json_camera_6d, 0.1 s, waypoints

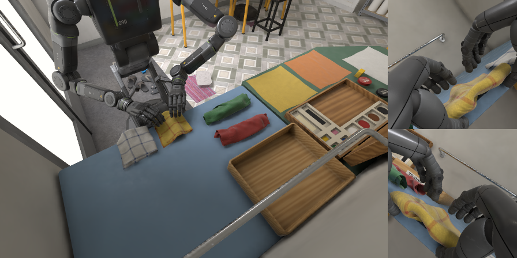R -154 -31 808, 67 68 30, 54 -18 -82, 54, tips 15 13 124, 21 81 126, 4 81 125, -12 81 121, -27 83 109. L -88 -66 830, 1 100 9, 2 -9 100, 54, tips 15 -13 124, 21 -81 126, 4 -82 125, -12 -81 121, -28 -84 109. Base. Camera 663, -2 -57 -82
{"right": {"position": [-0.154, -0.031, 0.808], "rotation": [0.503, -0.714, 0.487, 0.542, -0.178, -0.821], "gripper": 0.054, "thumb": [0.015, 0.013, 0.124], "index": [0.021, 0.081, 0.126], "middle": [0.004, 0.081, 0.125], "ring": [-0.012, 0.081, 0.121], "little": [-0.027, 0.083, 0.109]}, "left": {"position": [-0.088, -0.066, 0.830], "rotation": [-1.000, 0.013, 0.019, 0.018, -0.090, 0.996], "gripper": 0.054, "thumb": [0.015, -0.013, 0.124], "index": [0.021, -0.081, 0.126], "middle": [0.004, -0.082, 0.125], "ring": [-0.012, -0.081, 0.121], "little": [-0.028, -0.084, 0.109]}, "base": [0.000, 0.000, 0.000]}

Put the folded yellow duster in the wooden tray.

{"right": {"position": [-0.156, -0.032, 0.809], "rotation": [0.507, -0.712, 0.485, 0.541, -0.175, -0.823], "gripper": 0.043, "thumb": [0.015, 0.018, 0.124], "index": [0.021, 0.076, 0.126], "middle": [0.004, 0.076, 0.125], "ring": [-0.012, 0.076, 0.121], "little": [-0.027, 0.078, 0.109]}, "left": {"position": [-0.087, -0.066, 0.831], "rotation": [-1.000, 0.015, 0.011, 0.010, -0.091, 0.996], "gripper": 0.043, "thumb": [0.015, -0.018, 0.124], "index": [0.021, -0.076, 0.126], "middle": [0.004, -0.077, 0.125], "ring": [-0.012, -0.076, 0.121], "little": [-0.028, -0.078, 0.109]}, "base": [0.000, 0.000, 0.000]}
